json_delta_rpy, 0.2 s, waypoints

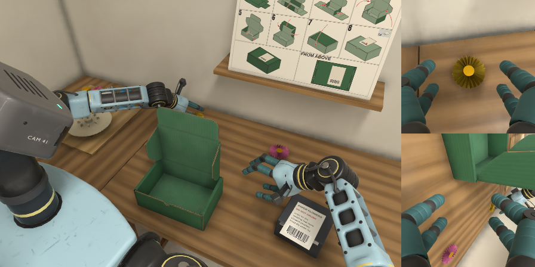R 470 -209 893, 11 78 -61, 9 61 79, 59, tips 18 -38 131, 19 38 131, -19 38 131, -19 -39 131. L 721 170 827, 72 -7 -70, -10 -99 0, 82, tips 19 48 131, 19 -50 131, -19 -51 131, -19 50 131. Base. Camera -40 -358 1509, 64 40 -66, 51 -86 -3

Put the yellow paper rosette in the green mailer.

{"right": {"position": {"x": 0.2, "y": 0.0, "z": -0.1}, "thumb": {"thumb_x": 0.0, "thumb_y": -0.2, "thumb_z": 0.0}, "index": {"index_x": 0.0, "index_y": 0.3, "index_z": 0.0}, "middle": {"middle_x": 0.0, "middle_y": -0.1, "middle_z": -0.5}, "ring": {"ring_x": 0.0, "ring_y": 0.2, "ring_z": 0.0}}, "left": {"position": {"x": 27.0, "y": -4.2, "z": -26.8}, "rotation": {"roll": 0.1, "pitch": -0.1, "yaw": 0.1}, "grip": 0.56, "thumb": {"thumb_x": 0.0, "thumb_y": -9.3, "thumb_z": -0.1}, "index": {"index_x": 0.0, "index_y": 11.0, "index_z": 0.0}, "middle": {"middle_x": 0.0, "middle_y": 11.0, "middle_z": 0.0}, "ring": {"ring_x": 0.0, "ring_y": -11.0, "ring_z": 0.0}}, "base": {"forward": -0.1, "left": 0.0, "turn_left": 0.0}}
